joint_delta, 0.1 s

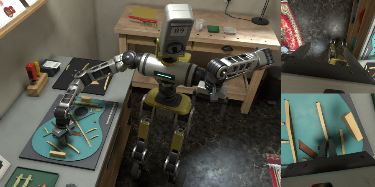R joints 47 56 -47 79 -116 87 -63, 487 -412 44, 7 -3 -100, 98 -21 7, 7. L joints -11 135 39 103 138 -97 37, 342 266 424, 0 0 -100, 0 -100 0, 110. Torso joints 437. Base. Camera 1215 310 1181, -72 -29 -64, -39 92 3

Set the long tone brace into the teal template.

R498499499497499496499493
